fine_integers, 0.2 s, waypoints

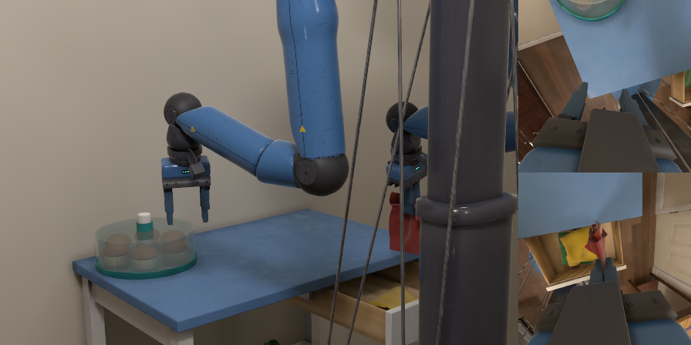R 235 -226 959, 13 -26 -96, 7 -96 26, 7. L 359 290 1002, 16 -8 -98, -42 -91 0, 60. Base. Camera -984 1012 1401, 81 -55 -20, -56 -83 -3
23511,-22624,95872,28703,1207,1705,656,35891,28997,100166,30179,-6577,2635,6037,0,0,0

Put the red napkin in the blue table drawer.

22914,-22352,93873,28660,1015,1235,633,35906,28993,100165,30179,-6577,2633,6037,0,1,0
